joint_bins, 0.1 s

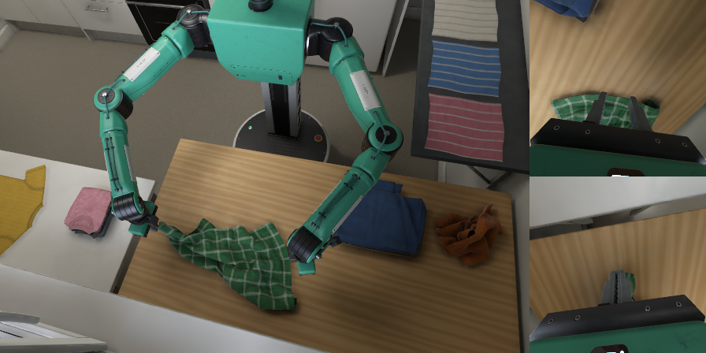R joints 85 31 -93 62 88 -82 -59, 753 -261 859, 1 0 -100, -100 -1 -1, 2. L joints 85 31 -87 60 86 -88 -42, 762 284 900, 0 1 -100, 95 33 1, 38. Torso joints 590. Base. Camera 981 314 1984, -40 -19 -90, -24 97 -9

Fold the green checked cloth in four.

128 128 128 128 128 128 128 0 128 126 129 133 127 126 147 89 128 128 128 128
